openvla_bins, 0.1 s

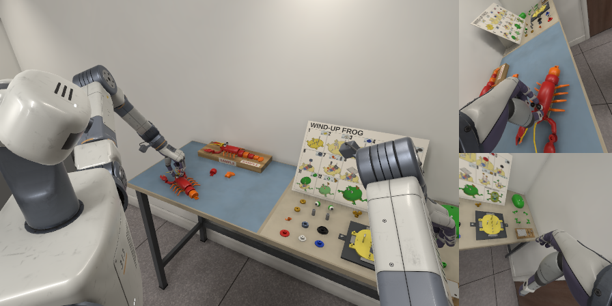R 327 166 503, 3 88 48, 96 -17 24, 96, tips 15 -12 123, 21 106 124, 4 106 125, -13 107 122, -28 104 102. L -231 93 1169, 4 88 48, -99 -3 14, 7, tips 15 -31 124, 15 -63 126, 6 -43 73, -10 -41 64, -21 -39 59. Base. Camera 685, -3 -88 -48

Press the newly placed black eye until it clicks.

128 128 128 128 128 128 255 128 128 128 128 128 128 128 128 128 128 128 128 128 128 128 128 125 127 128 128 128 17 128 128 128 128 128 128 128 128 128 128 128 128 128 128 128 128 128 128
